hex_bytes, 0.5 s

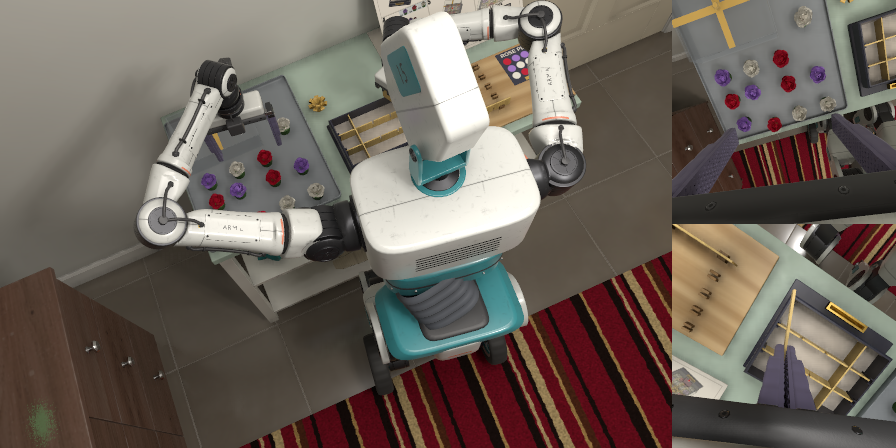R 29 1345 907, 4 100 -3, -68 0 -73, 2. L -331 1191 711, 0 100 0, 97 0 24, 128. Base. Camera 1461, -10 92 39, 99 11 0

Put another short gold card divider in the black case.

65DAB18B47BD83BC6EFF7800800800800800800000800800800
